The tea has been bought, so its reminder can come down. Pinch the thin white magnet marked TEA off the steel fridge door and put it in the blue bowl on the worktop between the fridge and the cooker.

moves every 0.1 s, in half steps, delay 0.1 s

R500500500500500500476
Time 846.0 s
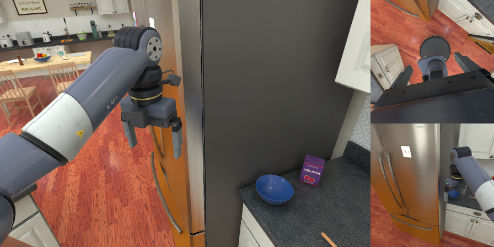C530 R474581354500600499592500460110e431549286

R501500502501498498500
R502500509504498493500
R499498518508494486500
R498494529511490476500
R497490539511488470500
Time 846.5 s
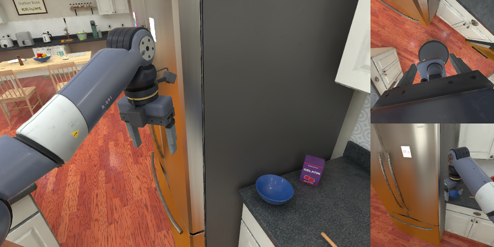C530 R474581357508600503593494463086e431549285

R496486543509488467500
R495480546507486467500
R495474546507486467500
R493470548505486466500
R490466549503484466500
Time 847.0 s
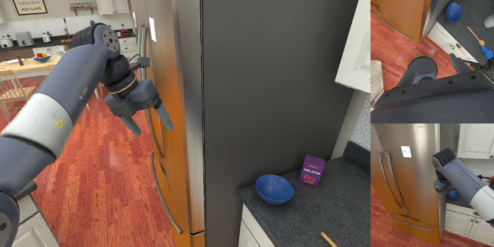C530 R473575369538592513590467473086e434549282

R490464549501484467500
R492464550501486467500
R492464550501486465500
R490462549501486465500
R490460549501486467500
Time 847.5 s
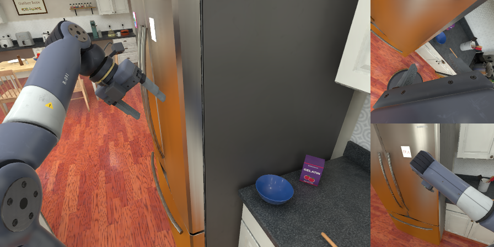C530 R470565383563575521578439485086e438548289

R490460551501486467500
R490458551501486465500
R490458551500486465500
R491456554500486465500
R491456556501486465500
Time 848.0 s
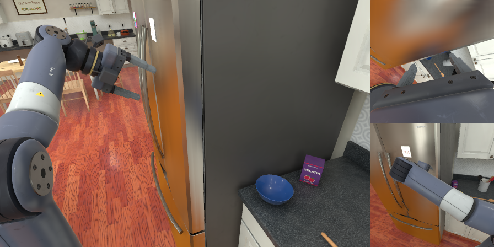C530 R466554397580552531556417494086e437548299

R488454559501486465500
R487454561501486467500
R488450567501486465500
R486448571501486465500
R485446577501486467500
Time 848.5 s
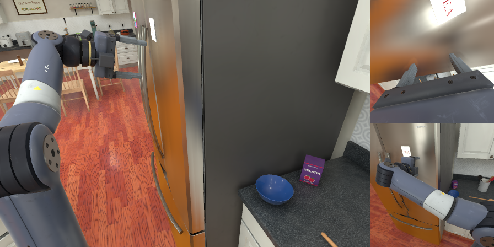C530 R462541415588523542526403500086e434549310

R486446579500488469500
R487450575501490473500
R491458564503490480500
R496468545501492488500
R499480527502496492500
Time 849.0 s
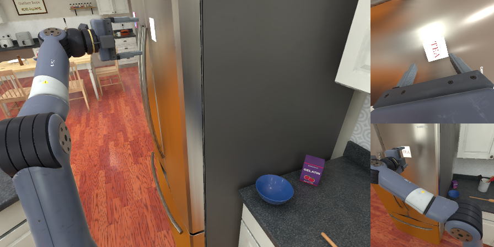C530 R459529434586504550504400500086e430553326

R500490515
R501496504501500498500
hold
hold
hold
hold
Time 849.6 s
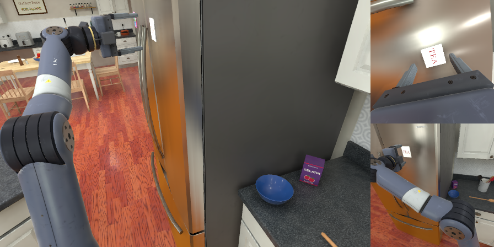C530 R458526438586500552500400500086e429555330

R503498497
R504498495
R504498495
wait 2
R504498499
R510496503
R514496508
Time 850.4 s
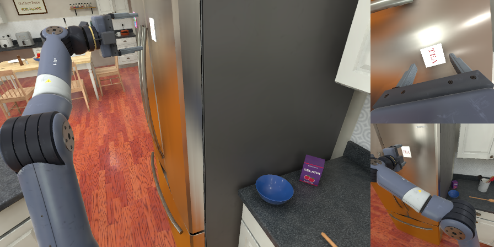C530 R458526438586500552500400500086e429555330

R519496514500502500500
R519496514
R516496511500502500500
R513496506
R508500502
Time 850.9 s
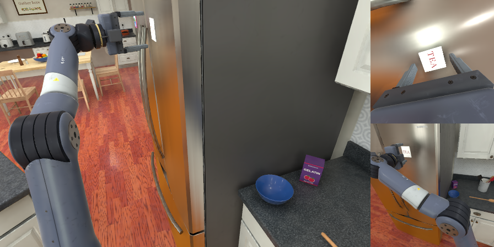C530 R463525441586500550500400500086e429556334

R504498499
hold
R503498497
R503498497
R505498497
hold
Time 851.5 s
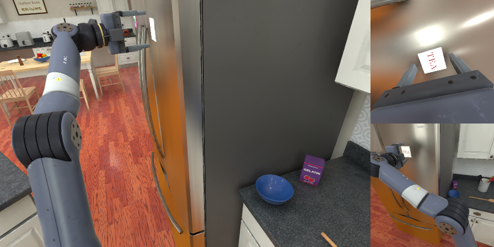C530 R464525442586500550500400500086e429557335

hold
R502500499
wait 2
R503498497
R504498499
R508498500
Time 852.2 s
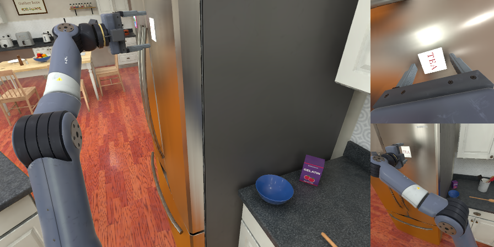C530 R464526442586500550500400500086e430557335

R512498503
R513498504
R512500503
R512500503
R512498503
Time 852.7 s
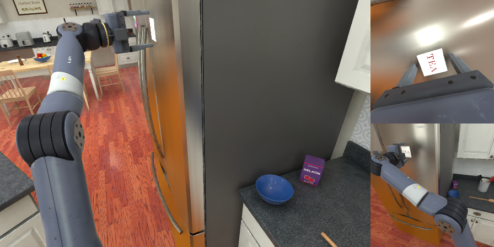C530 R467526444586500550500400500086e430557337

R512498503
R508498500
R501498496
R501500496
hold
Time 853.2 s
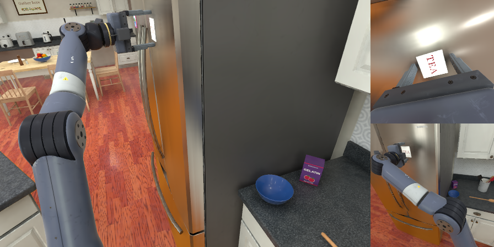C530 R468525444586500550500400500086e431558338

hold
hold
R503498497
R503498497500500500469
hold
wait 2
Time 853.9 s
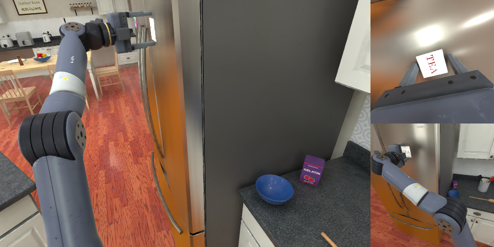C530 R468525444586500550500400500074e431558337

hold
hold
hold
hold
R496500491
R489504478501500502500
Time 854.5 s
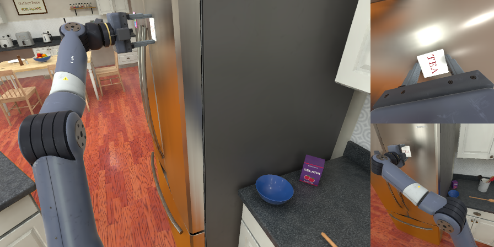C530 R468526444586500550500400501066e431558337

R480506461500502506500
R474512443500502508500
R474520422501504513500
R479526405501504517500
R488532395502506521500
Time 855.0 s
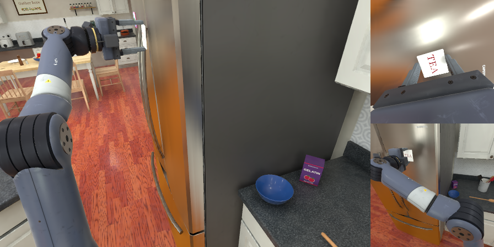C530 R461529430587506549507400499066e430553325

R497536393502506521500
R505540393502506523500
R513542396502508523500
R520544400501508525500
R527546402501508525500
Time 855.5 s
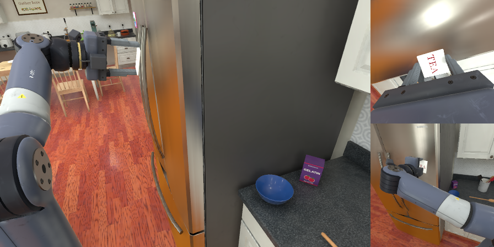C530 R461540401587522544527404496066e437548299

R539550405501508527500
R548552412501510527500
R557552422503510528500
R566556433503510528500
R575558448501510527500
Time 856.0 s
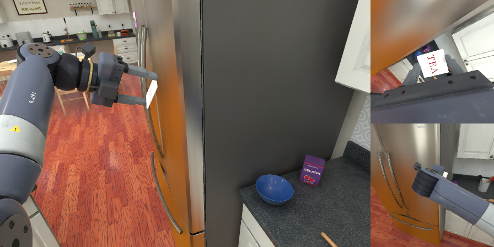C530 R474554377582543538550414491066e442550276

R579560464501510527500
R584560480501508527500
R587558493501506525500
R592556505502506523500
R592550511502506521500
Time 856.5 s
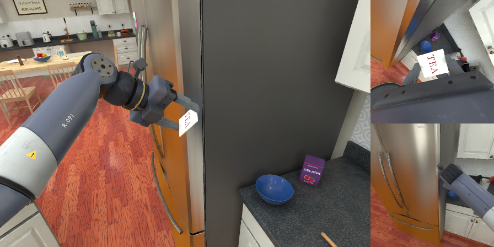C530 R497571370571562533569429485066e431552271

R596548514503504519500
R597548517505504520500
R598550521505504520500
R593552524505502520500
R590554527505502520500
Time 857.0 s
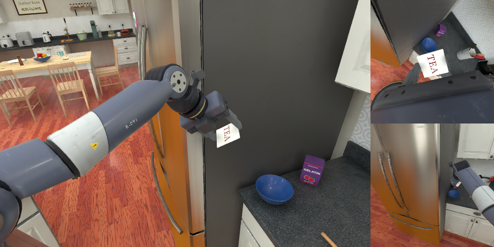C530 R522585375558574533581445480066e432548289

R589554529505502520500
R589556529505500520500
R588556529505500520500
R585556530505502520500
R583560531505504520500
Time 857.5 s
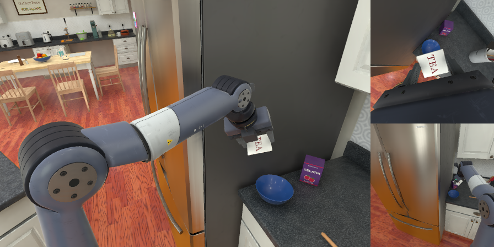C530 R547600382543583536590464477066e452550308

R579566530505504520500
R571570530503504519500
R560580529498508520500
R550590529496510522500
R538592527494512521500
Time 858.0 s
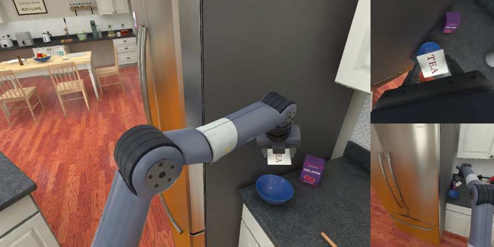C530 R566621391527590534594483471066e477561323

R530598527492512523500
R516596525490514520500
R508596523489516518500
R501580519488514513500
R498566514491510510500
